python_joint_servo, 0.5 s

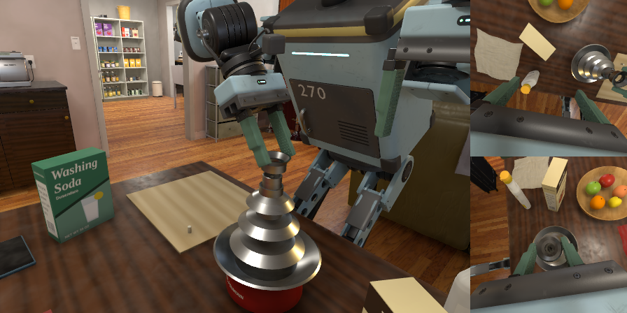R joints 130 -2 -97 74 113 -55 156, 499 191 257, -5 53 -84, 100 9 -1, 47. L joints 138 69 -89 107 101 -104 40, 464 386 327, 0 0 -100, 0 -100 0, 110. Torso joints 346. Camera 798 474 407, -57 -74 -36, -79 61 3
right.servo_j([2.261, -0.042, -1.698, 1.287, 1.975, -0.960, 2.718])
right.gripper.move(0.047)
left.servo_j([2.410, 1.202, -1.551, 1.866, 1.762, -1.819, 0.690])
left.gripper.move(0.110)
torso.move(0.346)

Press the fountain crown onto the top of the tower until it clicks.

right.servo_j([2.247, -0.039, -1.705, 1.291, 1.964, -0.950, 2.716])
right.gripper.move(0.036)
